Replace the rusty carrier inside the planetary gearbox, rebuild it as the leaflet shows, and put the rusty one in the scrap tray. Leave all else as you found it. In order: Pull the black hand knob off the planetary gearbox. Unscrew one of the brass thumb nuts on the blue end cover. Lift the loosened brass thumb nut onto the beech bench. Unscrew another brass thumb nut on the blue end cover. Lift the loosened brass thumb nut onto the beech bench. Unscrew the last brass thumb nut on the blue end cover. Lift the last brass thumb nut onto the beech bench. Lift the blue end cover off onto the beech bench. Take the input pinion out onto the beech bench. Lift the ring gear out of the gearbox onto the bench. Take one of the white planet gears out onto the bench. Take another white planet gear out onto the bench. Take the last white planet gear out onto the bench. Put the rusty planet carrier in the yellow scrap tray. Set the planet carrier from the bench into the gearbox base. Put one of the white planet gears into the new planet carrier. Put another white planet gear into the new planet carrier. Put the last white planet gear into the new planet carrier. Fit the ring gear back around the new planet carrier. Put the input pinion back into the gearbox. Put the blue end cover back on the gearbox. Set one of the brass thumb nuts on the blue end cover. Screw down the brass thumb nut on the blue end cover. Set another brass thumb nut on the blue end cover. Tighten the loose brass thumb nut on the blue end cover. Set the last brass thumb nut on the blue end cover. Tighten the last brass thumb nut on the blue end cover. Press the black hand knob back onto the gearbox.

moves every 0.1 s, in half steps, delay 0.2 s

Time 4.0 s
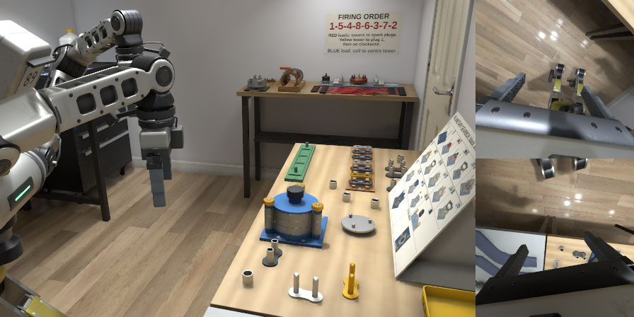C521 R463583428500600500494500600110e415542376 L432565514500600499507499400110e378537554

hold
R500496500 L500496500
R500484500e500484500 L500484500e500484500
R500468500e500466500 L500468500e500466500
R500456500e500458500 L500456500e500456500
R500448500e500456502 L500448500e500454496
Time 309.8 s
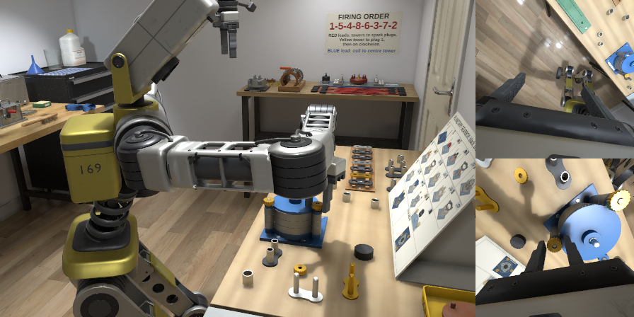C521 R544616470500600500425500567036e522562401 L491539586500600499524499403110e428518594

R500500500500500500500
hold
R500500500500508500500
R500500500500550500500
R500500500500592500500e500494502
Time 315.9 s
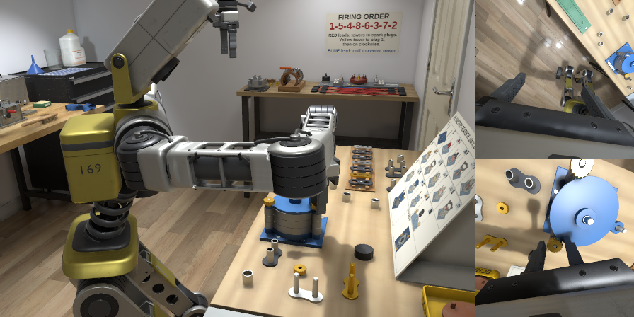C521 R544616470500600501468499595036e522562401 L491539586500600499524499403110e428518594

hold
R500500500
R500500500500500500500
hold
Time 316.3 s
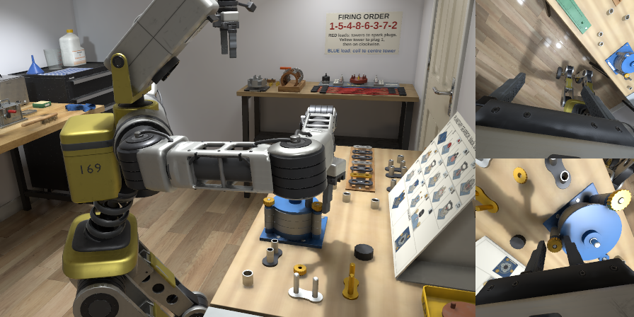C521 R544616470500600501426500567036e522562401 L491539586500600499524499403110e428518594

R500500500500500500464
hold
hold
hold
R500500500500508500500
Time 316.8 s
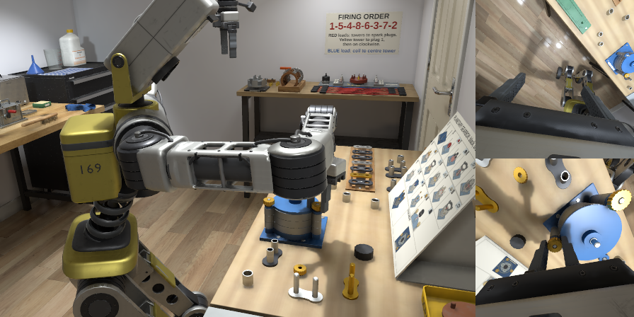C521 R544616470500600501425500567027e522562401 L491539586500600499524499403110e428518594

R500500500500548500500
R500500500500592500500
R500500500500612502500e498490498
R500500500500614502500
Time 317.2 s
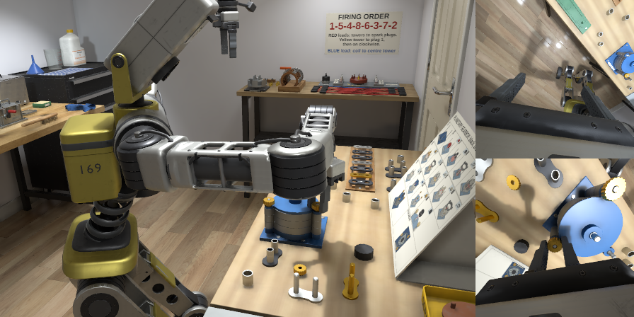C521 R544616470501600501445500583027e522562401 L491539586500600499524499403110e428518594

R500500500500614502500
R500500500500614502500
R500500500502616500500
R500500500502616500500e498490498
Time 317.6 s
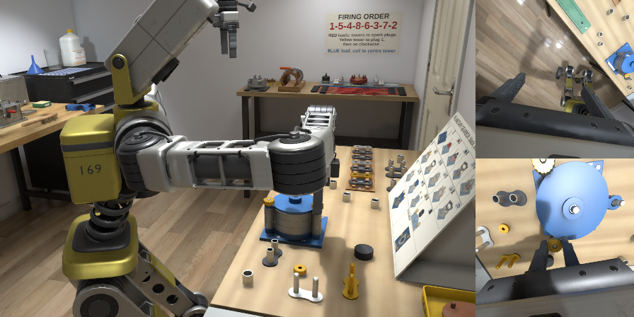C521 R544617470500600500528500596027e522561401 L491539586500600499524499403110e428518594

R500500500502614500500
R500500498502614500500
R500500498502616500500
R500500498500616502500
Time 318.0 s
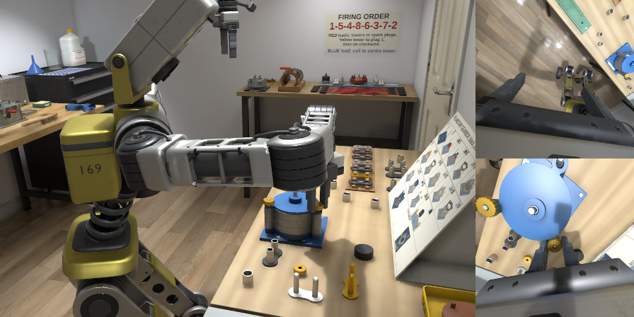C521 R544617470501600500592499540027e522559401 L491539586500600499524499403110e428518594

R500500498500614502500e498490498
R498500498500614502500
R498500498500614502500
R498500498500614502500
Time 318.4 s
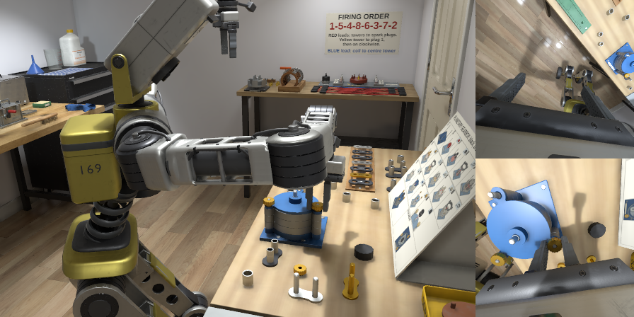C521 R544617470501600501589500455027e522558401 L491539586500600499524499403110e428518594

R498500498502616502500e498490500
R498500500502616502500
R498500500502614502500
R498500500502614502500
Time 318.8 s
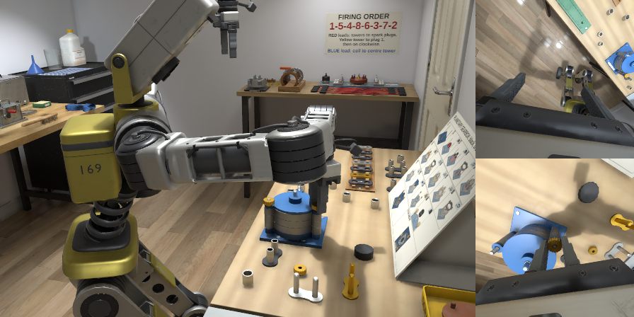C521 R544617470501600500533500406027e522557401 L492539586500600499524499403110e428518594

R498500500502616502500
R498500500502616502500e498488502
R498500500502614500500
R498500500502606500500
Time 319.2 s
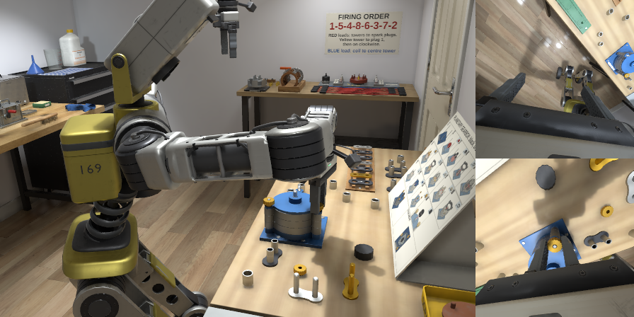C521 R544617470500600500440500420027e522556402 L492539586500600499524499403110e428518594

R498500500502566500500
hold
R498500500500504500500
hold
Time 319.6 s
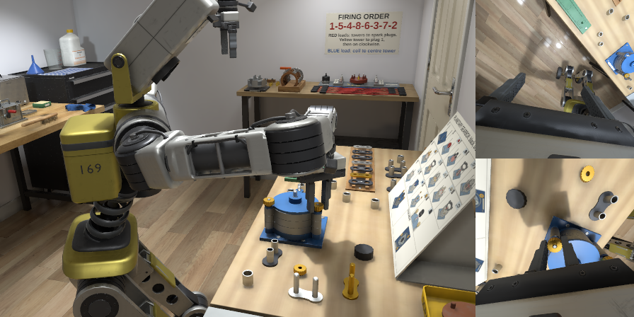C521 R544617470501600500405501470027e521554402 L492539586500600499524499403110e428518594

hold
R498500500500498500510
R498500500500498500509
hold
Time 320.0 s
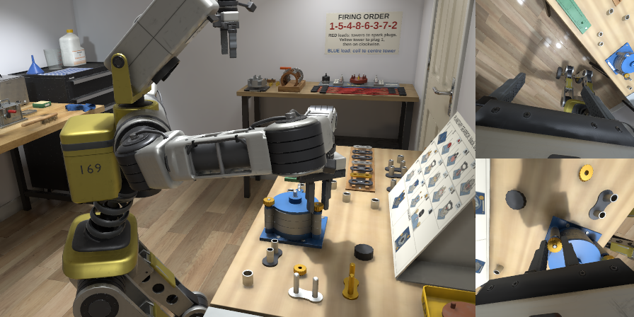C521 R544617470500600500404501471029e521554402 L492539586500600499524499403110e428518594

hold
R502500500500492500500
R502500500500452500500
R500500500500408500500
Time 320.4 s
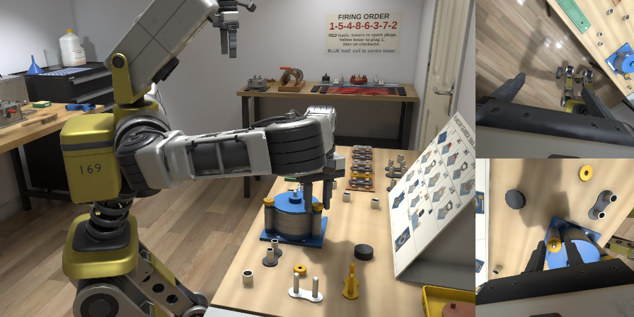C521 R544617470500600500404501470036e521554402 L491539586500600499524499403110e428518594

R500500500500388500500e500504498
R500500500500386498500
R500498500500386498500
R500500500500384500500
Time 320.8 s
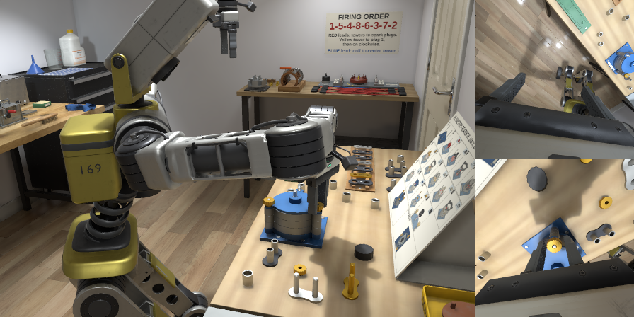C521 R544617470500600501445501416036e521555402 L491539586500600499524499403110e428518594

R500500500500384500500
R500500500500386498500e500500500
R500500500500386498500
R500500500500386500500
